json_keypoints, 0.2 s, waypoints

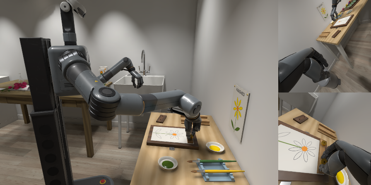R 595 -333 50, -1 0 -100, 72 69 -1, 18, tips 17 29 123, 25 63 124, 6 64 125, -13 40 64. L 490 362 140, 0 -1 -100, -64 77 -1, 14, tips 16 -31 124, 25 -62 125, 6 -62 125, -14 -62 121. Base. Camera 176 -990 487, 23 93 -28, 97 -25 -2
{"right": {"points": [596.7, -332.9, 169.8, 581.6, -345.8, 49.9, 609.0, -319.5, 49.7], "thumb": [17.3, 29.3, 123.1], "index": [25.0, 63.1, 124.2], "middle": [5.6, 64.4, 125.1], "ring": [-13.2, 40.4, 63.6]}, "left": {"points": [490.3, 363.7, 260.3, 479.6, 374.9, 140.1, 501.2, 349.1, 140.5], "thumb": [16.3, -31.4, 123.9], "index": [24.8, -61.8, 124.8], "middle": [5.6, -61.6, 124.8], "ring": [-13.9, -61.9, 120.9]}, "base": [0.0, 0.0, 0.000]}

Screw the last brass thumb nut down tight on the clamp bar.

{"right": {"points": [594.8, -334.4, 169.8, 584.0, -337.1, 49.7, 606.1, -329.4, 49.8], "thumb": [18.7, 47.5, 117.5], "index": [24.1, 55.1, 121.7], "middle": [5.6, 52.0, 119.9], "ring": [-13.2, 40.4, 58.5]}, "left": {"points": [489.6, 363.1, 260.4, 479.1, 375.3, 140.2, 500.7, 349.1, 140.5], "thumb": [16.4, -31.5, 123.9], "index": [24.4, -61.8, 124.8], "middle": [5.6, -61.5, 124.8], "ring": [-14.3, -62.5, 120.8]}}
